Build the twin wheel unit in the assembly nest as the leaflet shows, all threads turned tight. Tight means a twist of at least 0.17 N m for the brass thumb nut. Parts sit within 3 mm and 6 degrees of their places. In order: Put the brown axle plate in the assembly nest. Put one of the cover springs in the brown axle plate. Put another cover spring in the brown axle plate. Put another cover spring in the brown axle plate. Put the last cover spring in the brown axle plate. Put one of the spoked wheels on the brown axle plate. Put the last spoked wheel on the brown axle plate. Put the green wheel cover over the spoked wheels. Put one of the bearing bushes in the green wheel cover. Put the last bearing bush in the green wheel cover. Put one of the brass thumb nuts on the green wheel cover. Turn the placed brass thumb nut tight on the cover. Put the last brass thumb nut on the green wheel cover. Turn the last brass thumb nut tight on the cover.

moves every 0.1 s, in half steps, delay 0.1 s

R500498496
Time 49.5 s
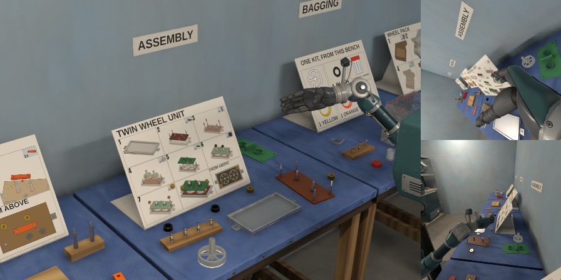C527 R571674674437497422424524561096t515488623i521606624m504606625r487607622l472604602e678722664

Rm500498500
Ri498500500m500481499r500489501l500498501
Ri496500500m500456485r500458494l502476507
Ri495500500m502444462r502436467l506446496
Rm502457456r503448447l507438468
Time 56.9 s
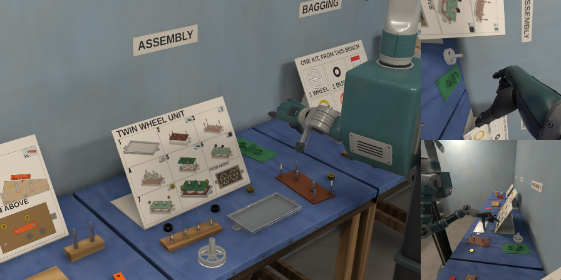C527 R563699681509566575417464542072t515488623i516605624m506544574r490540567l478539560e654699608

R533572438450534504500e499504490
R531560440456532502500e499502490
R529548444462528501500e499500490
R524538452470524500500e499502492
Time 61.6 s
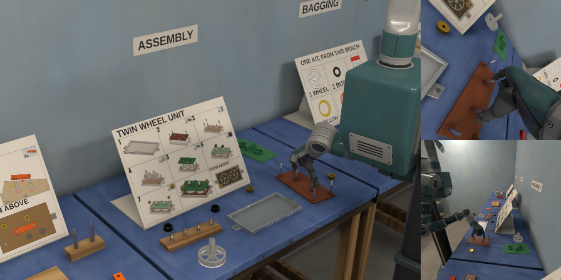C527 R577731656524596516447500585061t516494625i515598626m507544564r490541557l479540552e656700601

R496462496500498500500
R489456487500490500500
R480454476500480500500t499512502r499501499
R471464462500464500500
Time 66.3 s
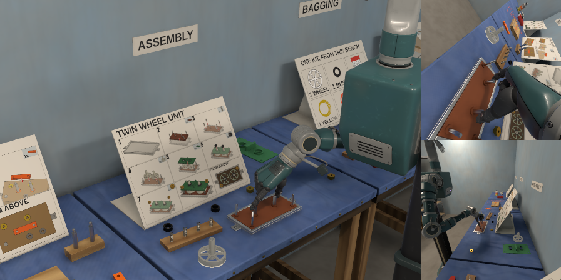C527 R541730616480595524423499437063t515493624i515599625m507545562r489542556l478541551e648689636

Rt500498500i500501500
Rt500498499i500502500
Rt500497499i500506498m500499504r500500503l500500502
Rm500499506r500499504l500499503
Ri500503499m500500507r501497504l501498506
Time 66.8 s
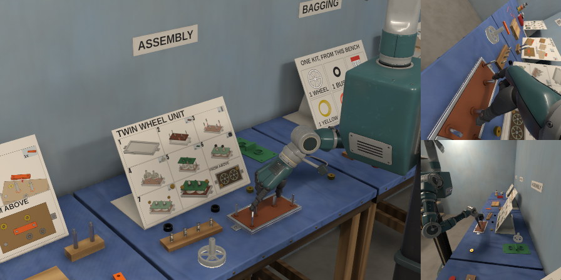C527 R541730616480595524423500437069t515490624i515603625m507545563r490542557l478541551e648689636

Rt500498500m500500506r500499505
Rm499500506r500500504l500500503
Rr500500504l500500502
R500494496r500500502l500500502
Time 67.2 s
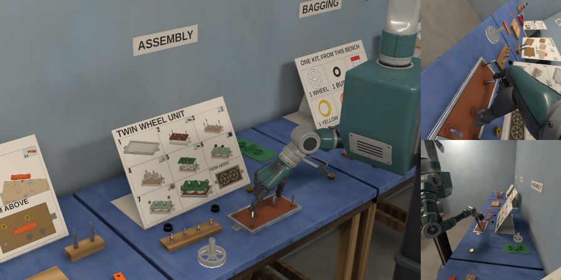C527 R541730616480595524423500437072t515487623i515605624m507544572r490540563l479540557e648689636

R500486496m500500501r500500502l501499502
R494474496t500509502i500495502
R485464491t500515502i500489502r500500501
R462462477502496502500t500514501i500489501
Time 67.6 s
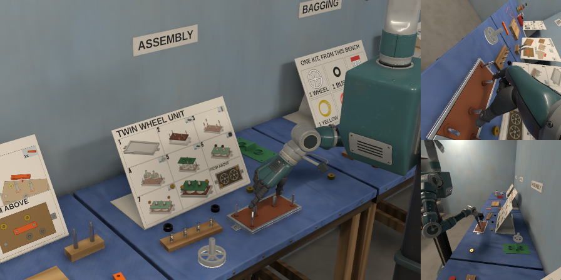C527 R541727615480595524423500437070t515489623i515605624m506544574r490540565l479539559e647689636

R431466458502490502500i500488500
R408472444502486502500t500504500i500490500
R397480437502484502500i500488500
R395488435502484502500t500501498i500488500
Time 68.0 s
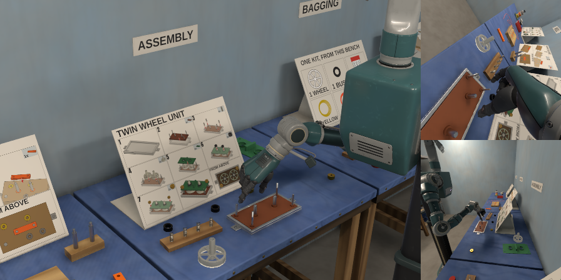C527 R527720608477594524427499432047t515505626i515589625m506544574r490540566l479539559e631693635

R397490437502484502500t500507499i500489500e388506465
R397494437502484504500t500511500i500488500
R395498435502484504500t500511500i500488500
R393500435502484504500t500511500i500492500
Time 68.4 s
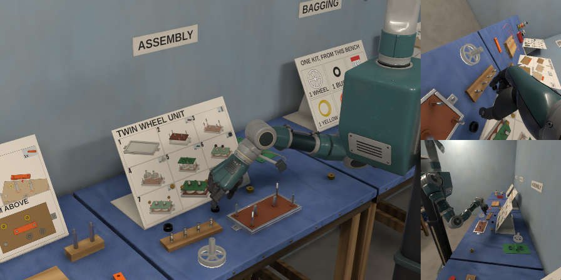C527 R504718594473594522435499424034t515510624i515575626m506544574r490540566l479539559e606694627

R393504435502484504500t500510500i500494500
R404512442502484504500t500510500e409464464
R422518451502486504500t500503500e423456486
R446526468502490504500t500503499i500493498m500500499r500500499l500500499e444460501
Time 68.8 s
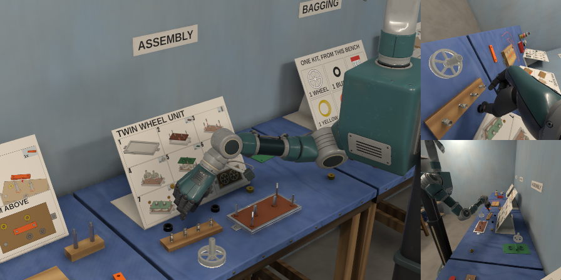C527 R482720580469593519445499416017t515522625i515566626m506544574r490540566l479539559e584688619

R469530483500494502500t500502500i500499500m500500501r500500501l500500501e465470507
R489524493t500501500i500499500m500500501l500500501e483484507
R498512498t500504499i500497499m500500499r500500499l500500499e496494504
Rt500502500i500501500m500500499r500500499l501500500
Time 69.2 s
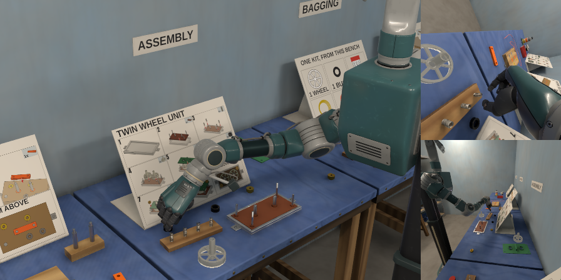C527 R473725575467593518450499414013t515525624i515564625m506543575r490540566l479539560e575681619

R502500500t500502500i500499500
Rt500505499i500497499m500500499r500500499l500500499
Rt500509498i501491498m500500497r500500497l500500497
Rt500501500i500503500m500500501r500500501l500500501
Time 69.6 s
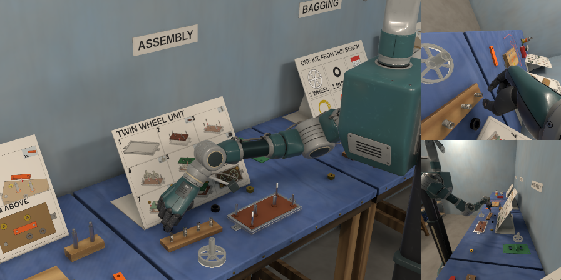C527 R473725575467593518450499414009t515528624i516562625m506543573r490540565l479539559e575681619

R502500500l500500501
Rr500500502
Ri499503501r500500501
hold
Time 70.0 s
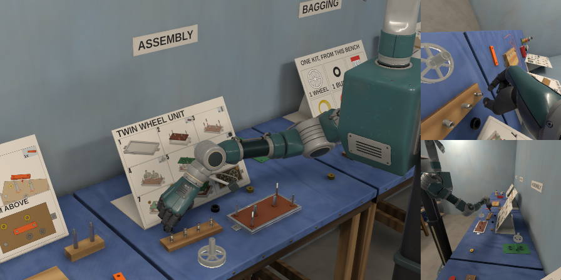C527 R473725576467593518450499414009t515530624i516564625m506544574r490540566l479539559e575681619

hold
R502514498e498494506
R500528498e493490509
R500530500e493490507
R500522500e496492506
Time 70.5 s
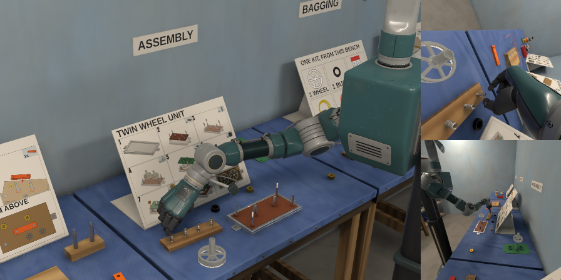C527 R473729575467593518450499414010t515529624i515565626m506544574r490540566l478539559e574680620

R502514498e496492506
R502510498t500502501i500497500e496492506
R502506498t500504501i501495500e496494504
Rt500504500i501494500
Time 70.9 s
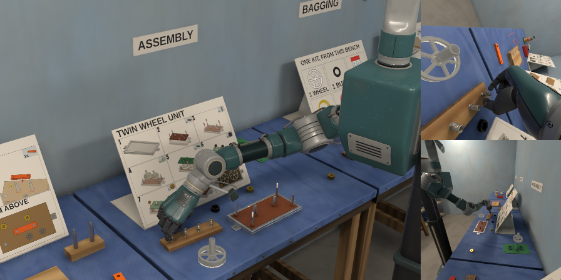C527 R473732575467593518450499414009t515530624i515565626m506544574r490540566l478539559e573678622

Rt500506500i501494500
Rt500506500i500494500
Ri500494500
Rt500502499i500497499
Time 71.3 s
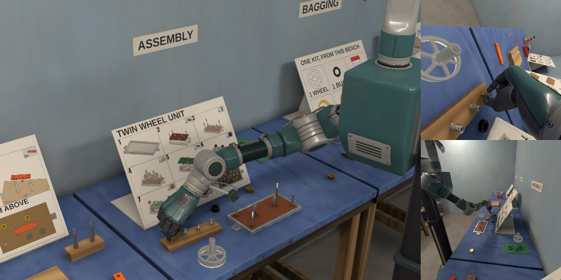C527 R473733575467593518450499414001t515535625i516558626m506544574r490540566l478539559e573678622

Rt500504498i501495498m500500498r500501498l500501499
Rm500500497r500500497l501501498
Rt500508498i501493498m500500497l501500497
Rm500500497r500500497l500500498
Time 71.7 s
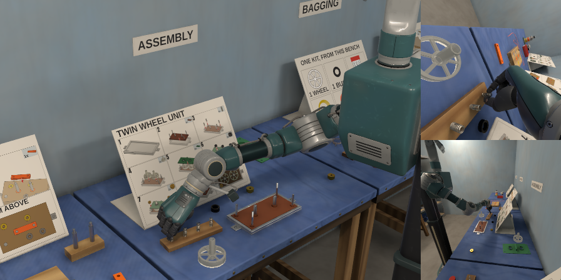C527 R473733575467593518450499414000t515535625i516557626m506544573r490541565l478540558e573678622

hold
Rt501507498m500500497r500501498l500501498
Rt501505499i501495499m500500499l500500499
Rt500502500i500498500r500500501
Rt500499500i500501500m500500502l500499501
